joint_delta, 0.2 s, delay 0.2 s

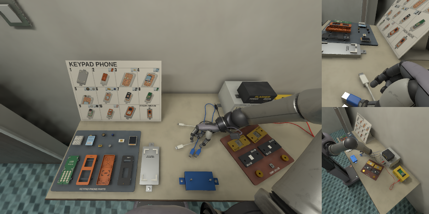R joints 137 38 -5 112 26 -49 -92, 343 -155 52, -52 34 -79, 55 84 0, 16, tips 13 20 105, 13 59 105, 5 37 62, -8 34 55. Torso joints 742. Base. Camera 125 -2 587, 61 0 -79, 0 -100 0

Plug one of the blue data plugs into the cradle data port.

R440530528519501563457501t500500500i500500500m500500500r500500500 B500500500
